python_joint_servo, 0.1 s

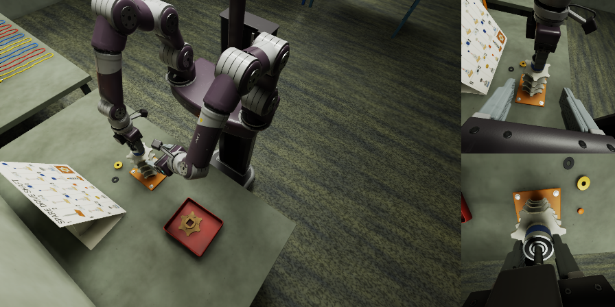R joints -4 16 35 105 1 24 -1, 390 -164 237, 0 1 -100, 7 -100 -1, 46. L joints -1 -1 66 81 -112 -62 -140, 395 0 334, -2 -82 -57, -100 2 0, 72. Torso joints 804. Base. Camera 585 408 1001, -45 -27 -85, -57 82 4
right.servo_j([-0.069, 0.276, 0.605, 1.840, 0.020, 0.424, -0.015])
right.gripper.move(0.046)
left.servo_j([-0.016, -0.025, 1.145, 1.409, -1.956, -1.089, -2.435])
left.gripper.move(0.072)
torso.move(0.804)
base.move(0.000, 0.000, 0.000)

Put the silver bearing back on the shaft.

right.servo_j([-0.067, 0.275, 0.605, 1.841, 0.021, 0.425, -0.017])
right.gripper.move(0.062)
